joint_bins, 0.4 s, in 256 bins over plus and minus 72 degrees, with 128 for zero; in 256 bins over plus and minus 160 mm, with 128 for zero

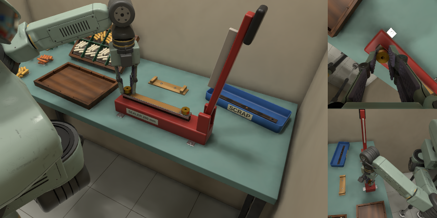R joints -92 108 63 115 61 105 -93, 554 184 95, 0 0 -100, 88 -48 0, 24. Torso joints 487. Base. Camera 157 -396 577, 54 55 -64, 73 -68 3

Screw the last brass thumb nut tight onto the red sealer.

128 128 128 128 129 129 213 35 127 128 128 128
